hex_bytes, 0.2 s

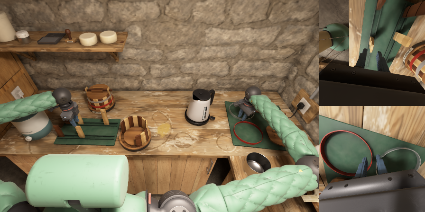R 556 890 803, 0 100 0, -36 0 93, 26. L -501 806 686, 0 100 0, 3 0 100, 28. Base. Camera 1873, 0 70 71, 100 0 0

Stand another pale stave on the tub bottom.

7FC801805800800800C3880980182C800800800BE2800800800
